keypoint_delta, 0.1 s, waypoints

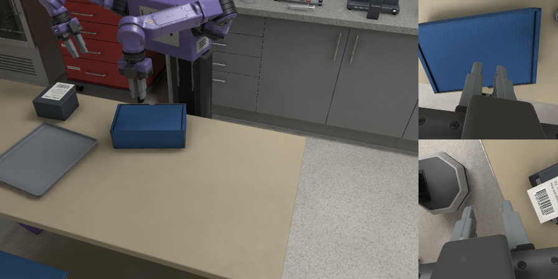R -509 689 1347, 33 93 -19, -49 0 -87, 37. L -230 681 1040, -1 100 -6, -96 1 29, 18. Base. Camera 1716, 0 64 76, 100 0 0

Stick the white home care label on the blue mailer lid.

R500499500498500496502500504 L516499463503500490497501507 B499500500
